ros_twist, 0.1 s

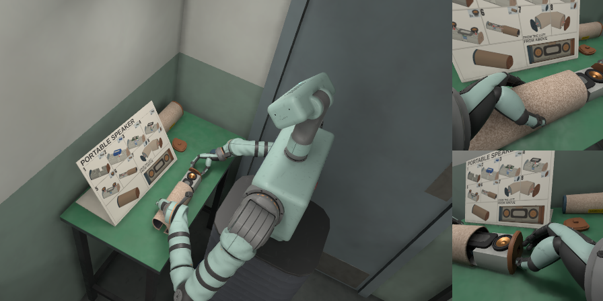R 353 -170 30, 4 79 -61, 100 -5 0, 26, tips 12 20 104, 17 58 106, 3 59 106. L 347 41 43, -13 -63 -77, -98 -4 20, 62, tips 12 -2 104, 17 -75 105, 4 -77 105. Base. Camera -11 800 1263, 18 -67 -72, -89 -43 18

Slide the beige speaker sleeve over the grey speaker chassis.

right_twist: {linear: {x: -0.001, y: 0.095, z: 0.003}, angular: {x: 0.00, y: 0.00, z: 0.00}}
right_gripper: {position: 0.026}
right_thumb: {thumb_x: 0.000, thumb_y: 0.000, thumb_z: 0.000}
right_index: {index_x: 0.000, index_y: 0.000, index_z: 0.000}
right_middle: {middle_x: 0.000, middle_y: 0.000, middle_z: 0.000}
left_twist: {linear: {x: 0.003, y: -0.079, z: 0.001}, angular: {x: 0.00, y: 0.00, z: 0.00}}
left_gripper: {position: 0.047}
left_thumb: {thumb_x: 0.000, thumb_y: 0.000, thumb_z: 0.000}
left_index: {index_x: 0.007, index_y: -0.014, index_z: 0.008}
left_middle: {middle_x: 0.000, middle_y: 0.000, middle_z: 0.000}
cmd_vel: {linear: {x: 0.000, y: 0.000}, angular: {z: 0.00}}
